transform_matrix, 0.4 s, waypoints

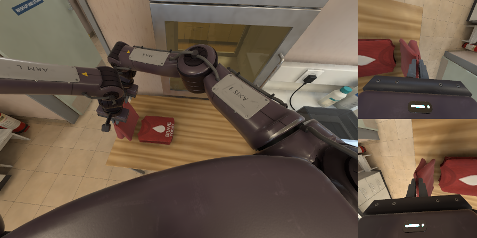R 606 160 234, 8 37 -93, -32 -87 -37, 7. L 481 206 235, 18 33 -93, 32 87 37, 7. Base. Camera 124 -15 740, 50 -13 -86, -26 -97 0
right matrix: 0.944 -0.320 0.077 0.606 -0.325 -0.871 0.367 0.160 -0.050 -0.372 -0.927 0.234; gripper: 0.007
left matrix: -0.928 0.325 0.181 0.481 0.368 0.870 0.328 0.206 -0.051 0.372 -0.927 0.235; gripper: 0.007
base: 0.000 0.000 0.000

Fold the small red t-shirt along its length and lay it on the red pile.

right matrix: 0.944 -0.319 0.079 0.604 -0.326 -0.871 0.369 0.153 -0.049 -0.374 -0.926 0.225; gripper: 0.006
left matrix: -0.928 0.325 0.183 0.478 0.370 0.869 0.330 0.199 -0.052 0.374 -0.926 0.227; gripper: 0.005
